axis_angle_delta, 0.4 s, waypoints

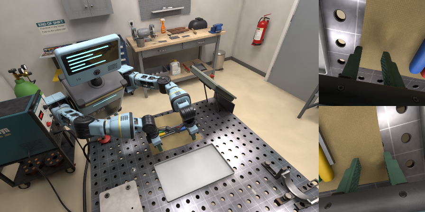R 611 73 31, 9 18 -98, 91 -41 0, 40. L 701 267 31, 8 18 -98, -91 41 0, 33. Base. Camera 1079 -277 807, -60 49 -63, 68 73 -8

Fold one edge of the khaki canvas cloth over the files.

right position: 0.0 0.0 0.0; rotation: -0.13 -0.31 0.94 0.4; gripper: 3.2
left position: 0.0 0.0 -0.2; rotation: 0.30 0.08 0.95 0.6
base: 0.0 0.0 0.0
